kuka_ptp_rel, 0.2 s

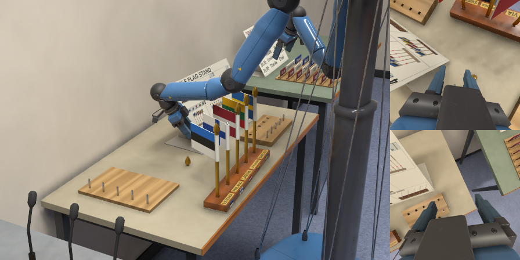R joints 17 0 130 0 -104 -20, 464 -334 1094, 42 -13 -90, 2 -99 15, 94. L joints 23 23 59 20 -109 -167, 458 296 889, -30 -47 -83, -60 77 -22, 46. Torso joints 817. Base. Camera -1098 1866 1865, 64 -66 -40, -72 -70 -1

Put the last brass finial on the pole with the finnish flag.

R: PTP_REL {A1 0.03, A2 -0.03, A3 0.06, A4 0.02, A5 -0.01, A6 -0.02}
L: PTP_REL {A1 1.33, A2 -1.10, A3 -2.55, A4 -7.16, A5 4.86, A6 0.68}
